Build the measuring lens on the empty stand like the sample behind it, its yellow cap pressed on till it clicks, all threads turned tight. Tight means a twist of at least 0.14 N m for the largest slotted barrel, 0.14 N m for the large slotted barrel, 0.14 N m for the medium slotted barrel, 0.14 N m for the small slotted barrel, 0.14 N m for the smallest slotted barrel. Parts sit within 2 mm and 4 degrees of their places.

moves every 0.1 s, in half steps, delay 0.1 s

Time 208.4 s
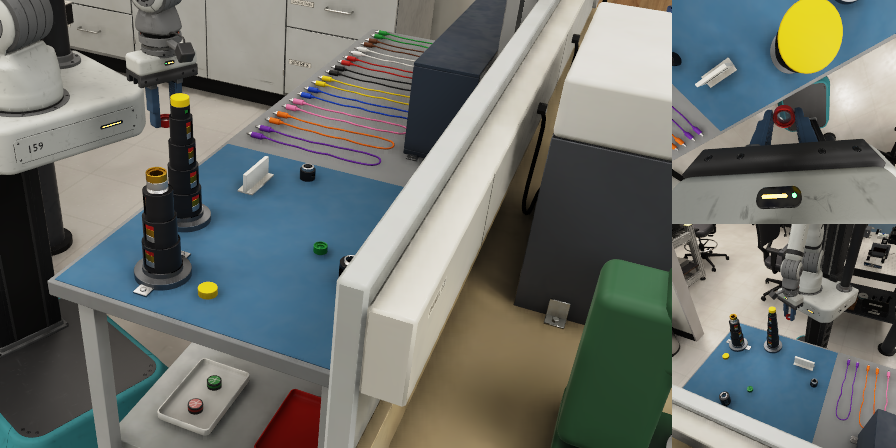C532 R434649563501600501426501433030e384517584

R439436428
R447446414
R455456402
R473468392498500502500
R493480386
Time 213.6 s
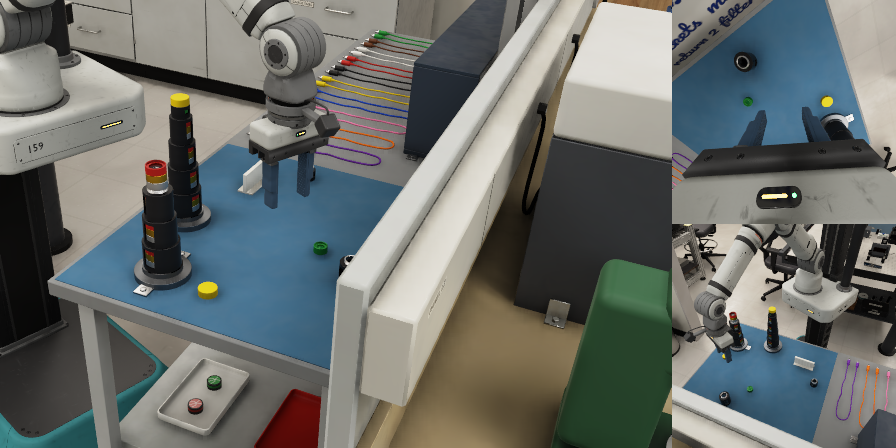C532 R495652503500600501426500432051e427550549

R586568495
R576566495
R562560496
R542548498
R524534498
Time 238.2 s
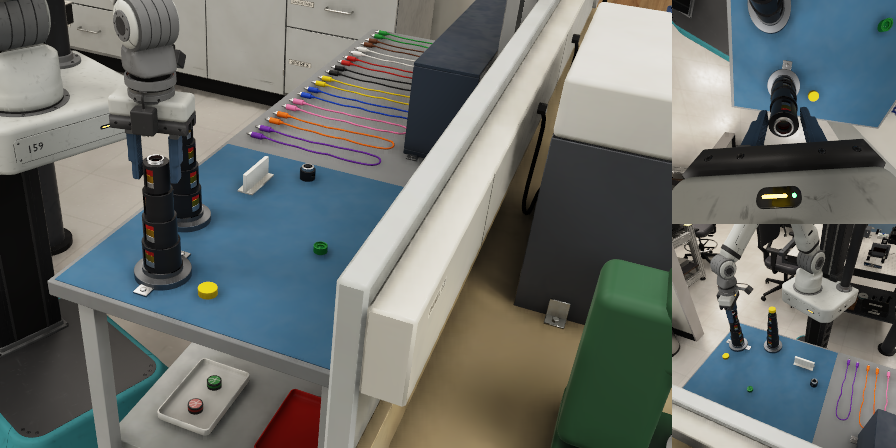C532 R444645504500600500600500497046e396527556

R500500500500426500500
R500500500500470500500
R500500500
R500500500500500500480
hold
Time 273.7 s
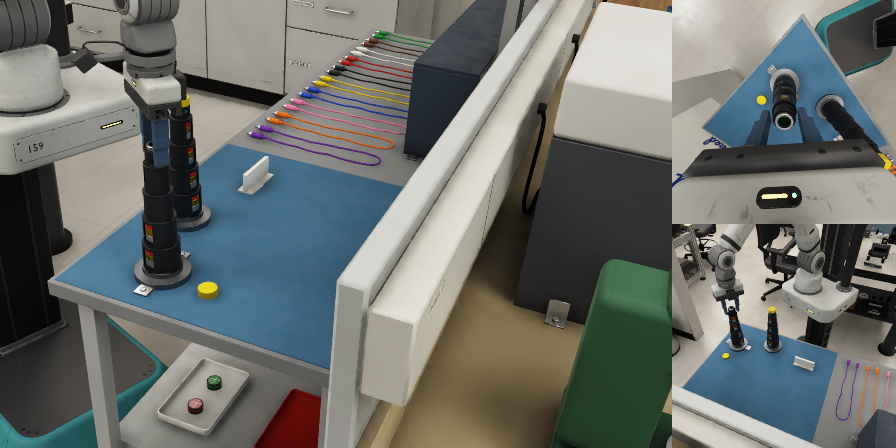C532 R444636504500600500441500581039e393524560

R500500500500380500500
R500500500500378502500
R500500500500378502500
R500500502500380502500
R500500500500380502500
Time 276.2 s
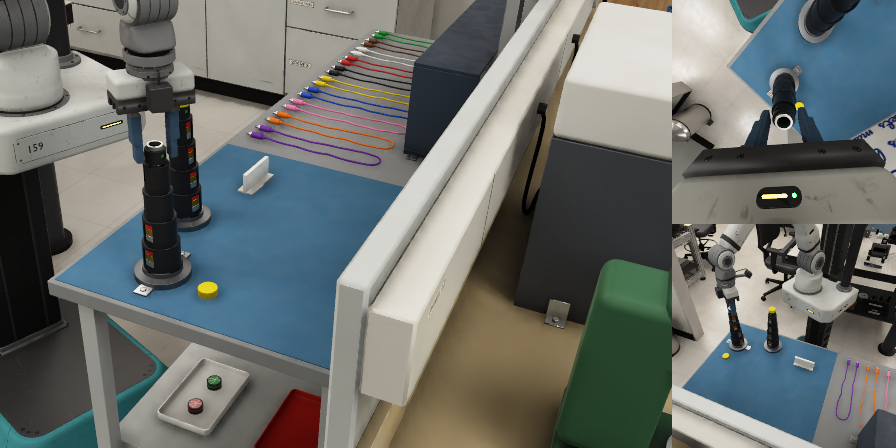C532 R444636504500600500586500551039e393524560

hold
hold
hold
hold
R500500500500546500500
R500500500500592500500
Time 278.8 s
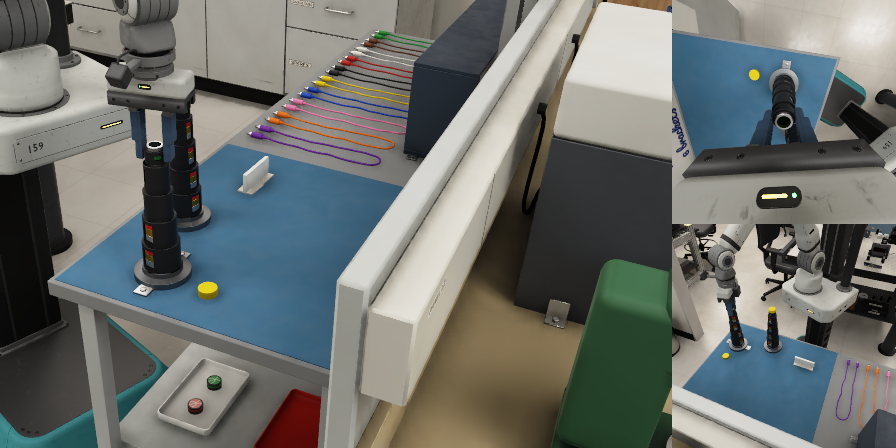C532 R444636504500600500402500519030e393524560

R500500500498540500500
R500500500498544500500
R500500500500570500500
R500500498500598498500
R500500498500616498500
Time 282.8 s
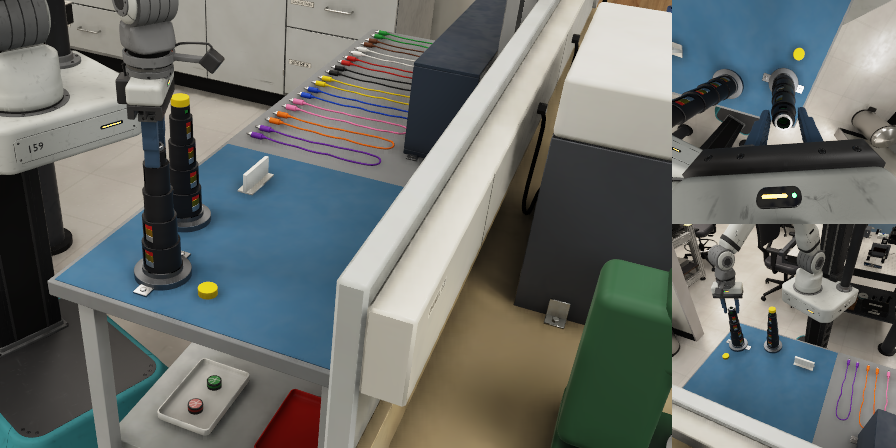C532 R444637504500600500513500401039e393525560

R500498500500388500500
R500500500500388500500
R498500500500388500500
R500500500498388502500
R500500500498388502500
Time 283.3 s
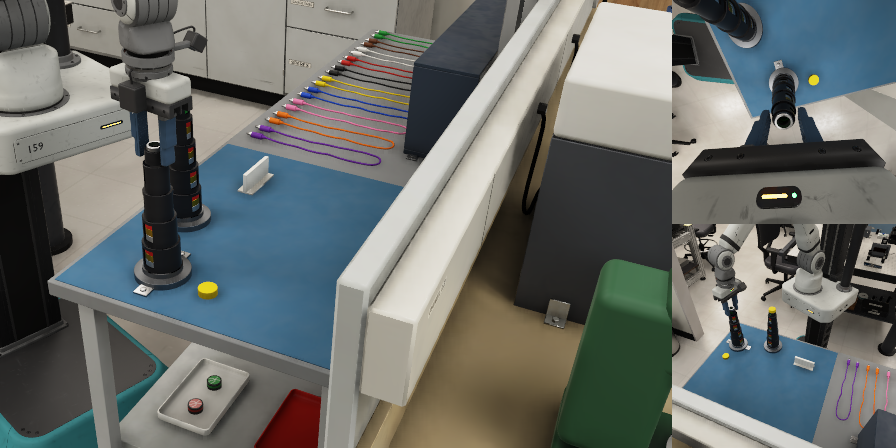C532 R444637504500600500589500455039e393525560

R500500500500386500500
R500500500502386500500
R500498500500394500500
R500498502500432500500
R500500502500472500500
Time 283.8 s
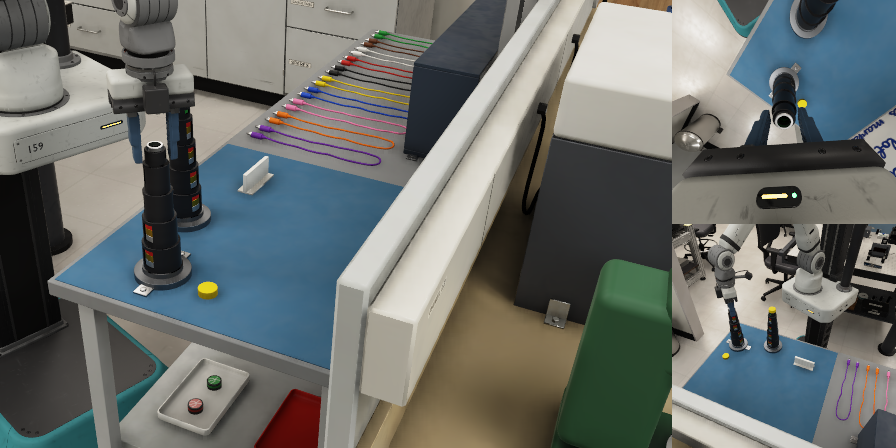C532 R444637504500600500589500545039e393525560

hold
R500500498500500500480
hold
hold
hold
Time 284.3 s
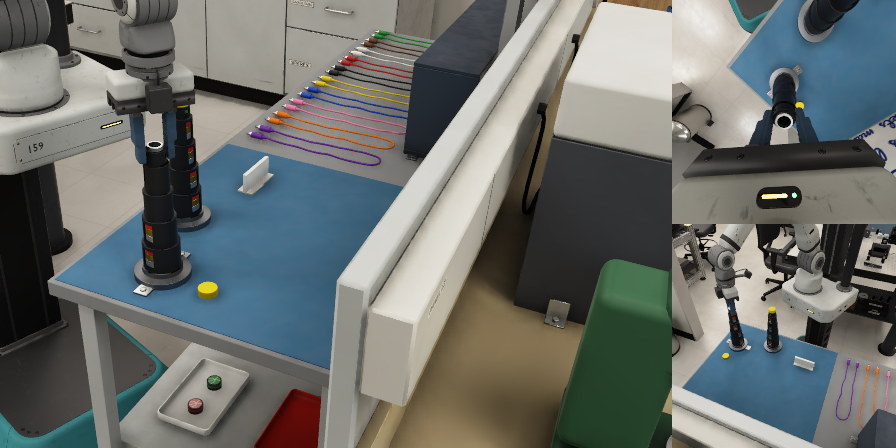C532 R444637504500600500587500550031e393525560

hold
hold
R498500500500546500500
R498500500500592500500
R498500500500618500500
R500500500500618500500
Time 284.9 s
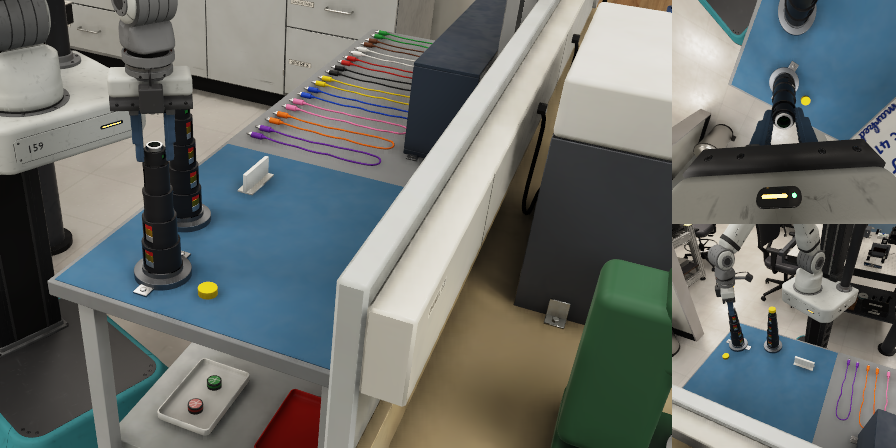C532 R444637504500600500599500513030e393525560

R500500500500620500500
R500500500498620498500
R500500500498620498500
R500500500500620498500
R500500500500620498500
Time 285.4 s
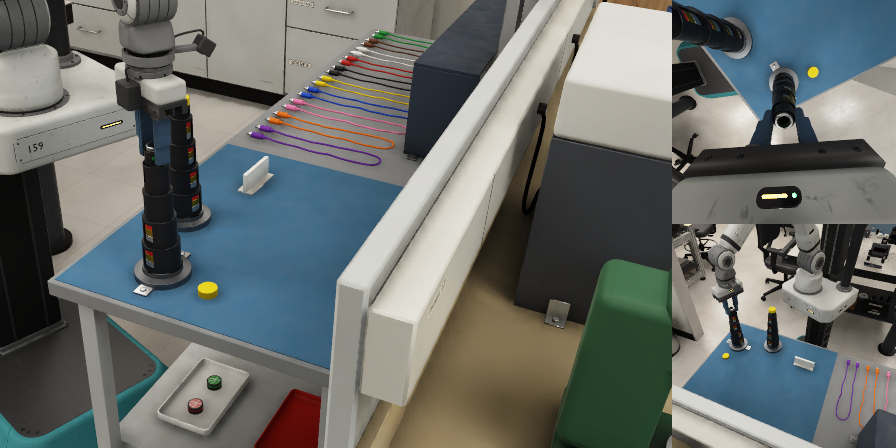C532 R444637504500600500562500421030e393525560

R500500500500620498500
R500500500498620500500
R500500500500620500500
R500500500500620500500
R500500500498620498500
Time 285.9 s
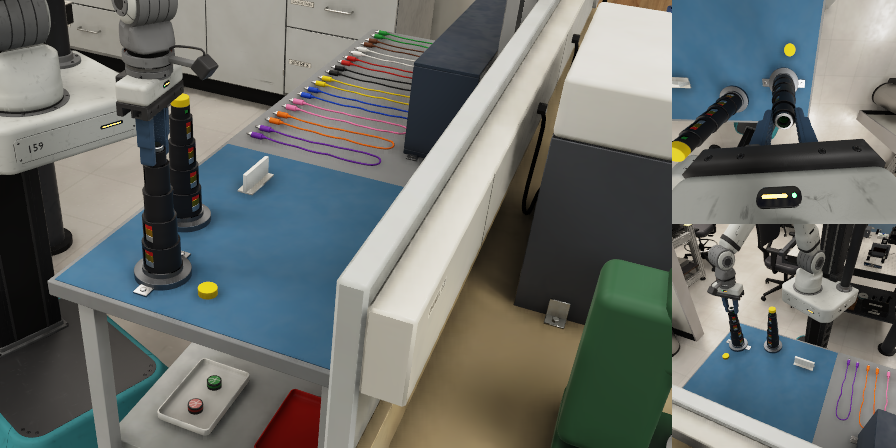C532 R444637504500600501463500407030e393525560

R500500500498620500500
R500500500500620500500
R500500500500620500500
R500500500500620500500
R500500500500618500500
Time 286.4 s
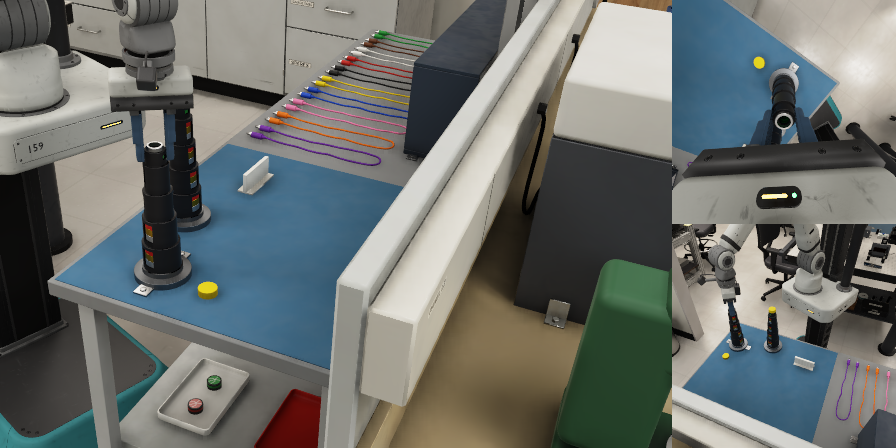C532 R444637504500600500401500484030e393525560

R500500500500618498500
R500500500498620498500
R500500500498620500500
R500500500500620500500
R500500498500620498500
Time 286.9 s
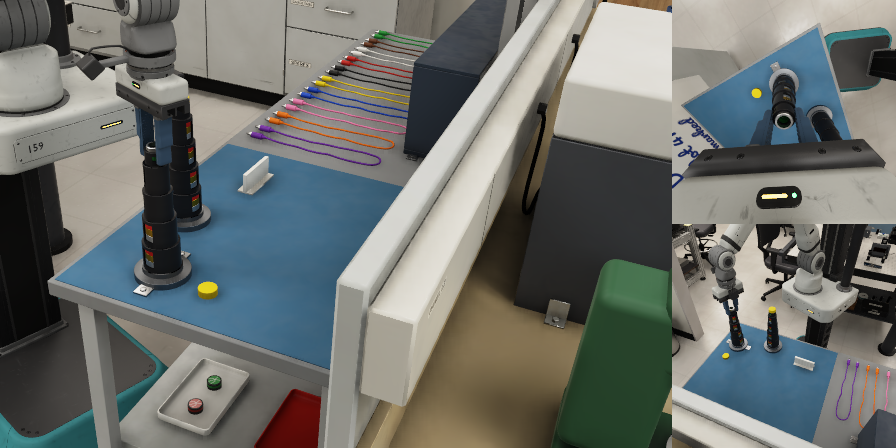C532 R444637504499600500436500576030e393525560

R500500500500620498500
R500500500498620498500
R500500500498620500500
R498500500500614500500
R498500500500580500500
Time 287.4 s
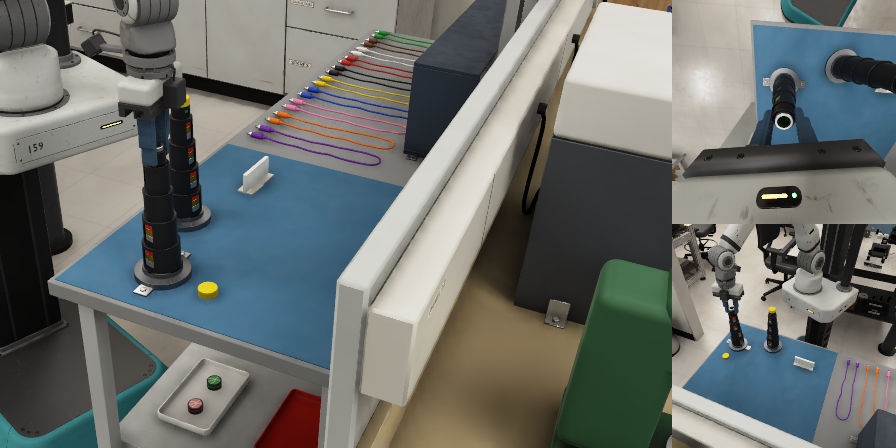C532 R444637504500600500533500594030e393525560

R498500500500542500510
R500500500498514500509
hold
hold
hold
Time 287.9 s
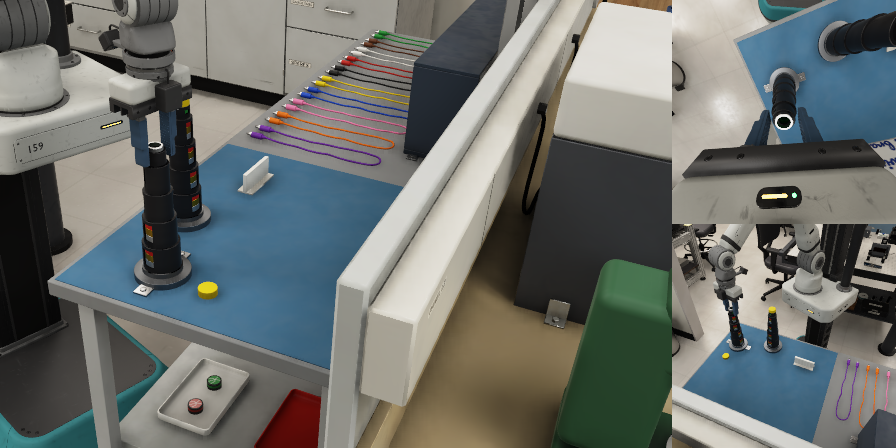C532 R444637504500600500558500581039e393525560

hold
R500500500500456500500
R500500500500414502500
R498500500500390502500
R500498500500388502500
R500498500502386500500
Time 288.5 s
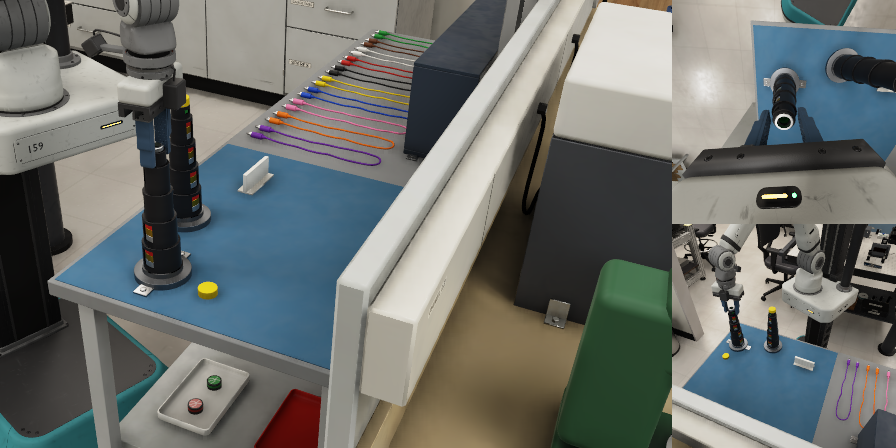C532 R444637504500600500515501599039e393525560

R500500500502386500500
R498500500500388500500
R500500500500388500500
R500498500500388502500
R500500500500388502500
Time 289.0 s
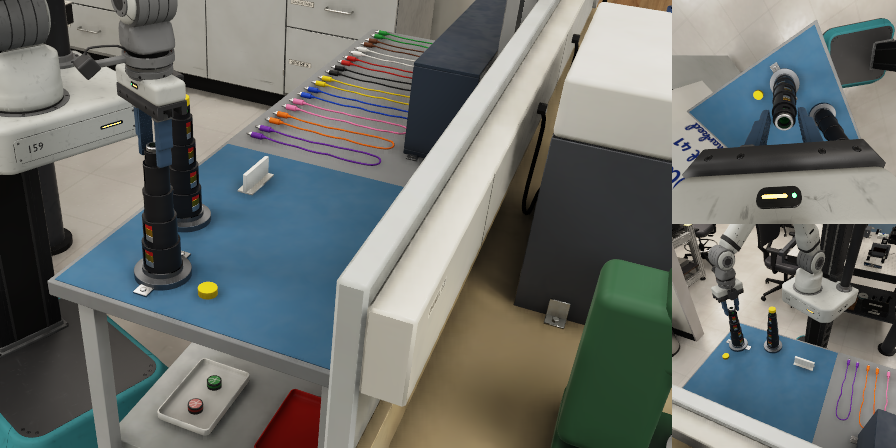C532 R444637504500600500426500567039e393525560

R500500500500388500500
R500500500500386500500
R500500500500386500500
R500500500500388502500
R500500500500388502500
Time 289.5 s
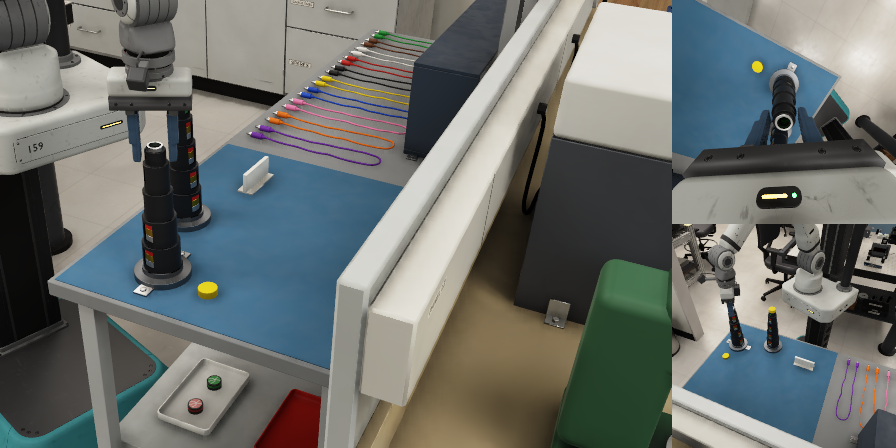C532 R444637504500600500403500476039e393525560

R500498500500388502500
R500500500500388500500
R500500500500388500500
R498500500500386500500
R500498500500386502500
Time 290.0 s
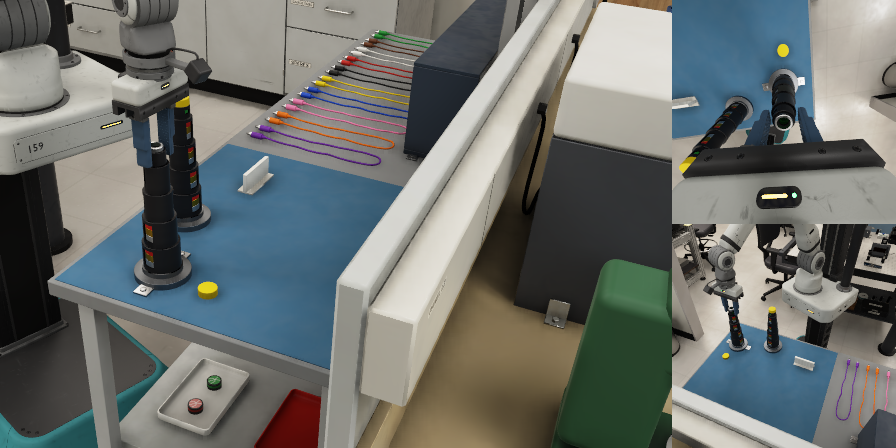C532 R444637504500600500464500407039e393525560

R500498502500388502500
R500500502500388500500
R498500500500388500500
R498500500500388500500
R500500500500388502500
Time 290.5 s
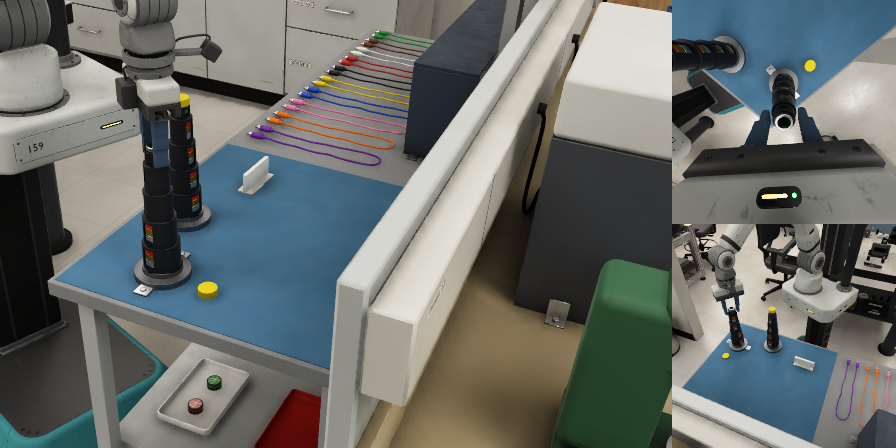C532 R444637504500600500558500418039e393525560

R500500500500386502500
R500500500500386500500
R500500500500388500500
R500498500500388500500
R500498500500394500500
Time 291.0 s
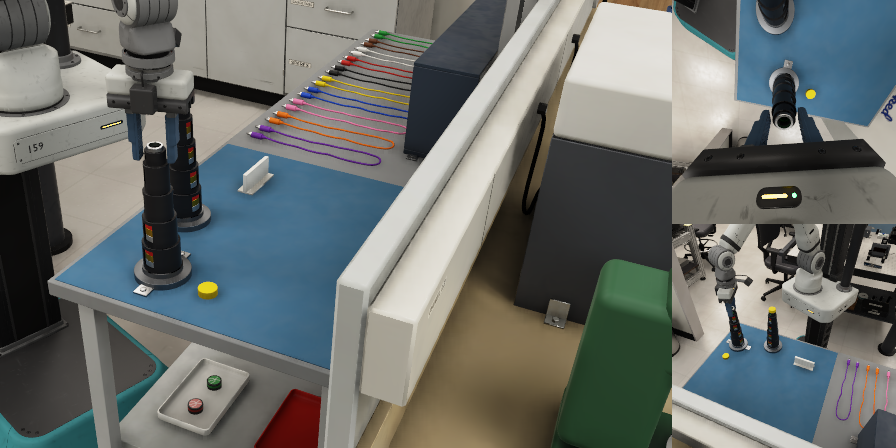C532 R444637504500600500600500502039e393525560

R500500500500430500500
hold
hold
R500500500500500500480
hold
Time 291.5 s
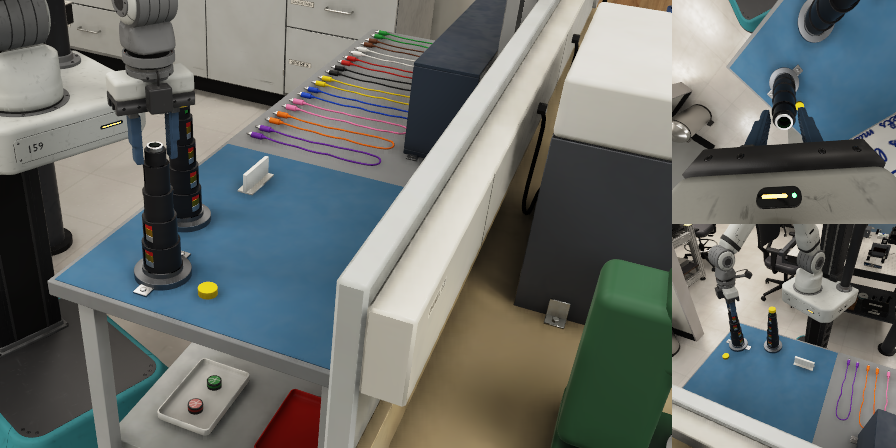C532 R444637504500600500587500550039e393525560

hold
hold
hold
hold
R500498500500544500500
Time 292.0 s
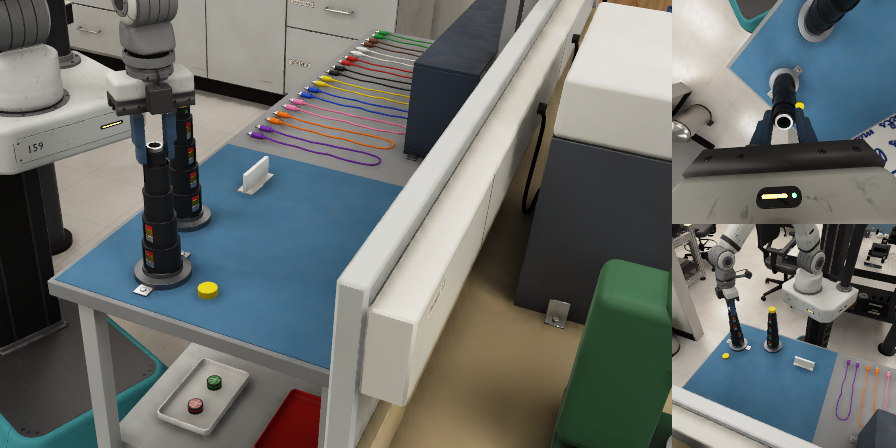C532 R444637504500600500587500550030e393525560

R500498500500588500500
R500498500500612500500
R500498500500614498500
R500498500500614498500
R500498500500614498500
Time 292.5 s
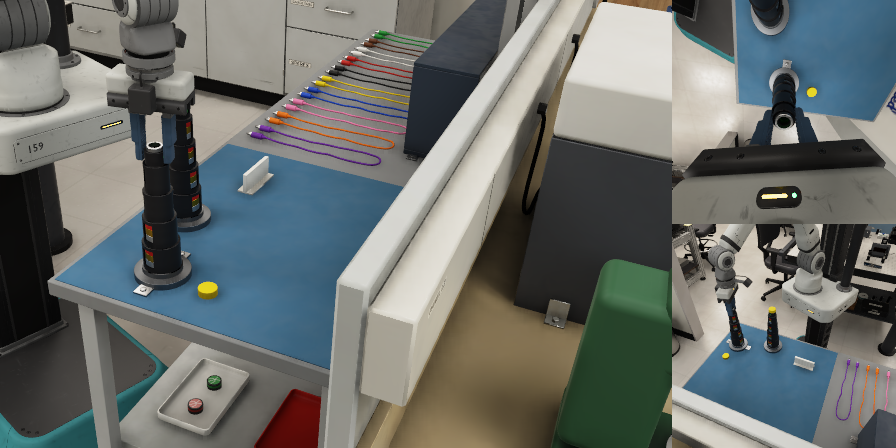C532 R444637504500600500597500475030e393525560

R502498500500614500500
R502498500498614500500
R502498500498614498500
R500498500498614498500
R500498498500614498500
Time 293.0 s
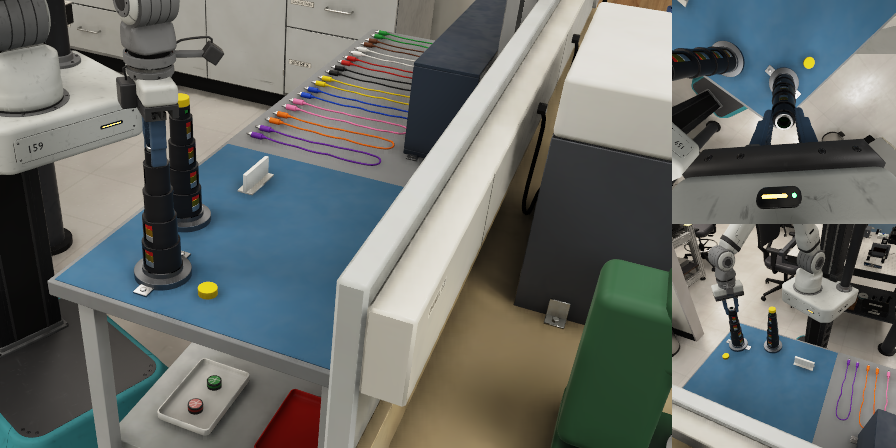C532 R444637504500600500533500406030e393525560

R500500498500614498500
R500498500498614498500
R500498500498614500500
R500498498500614500500
R500500498500614500500
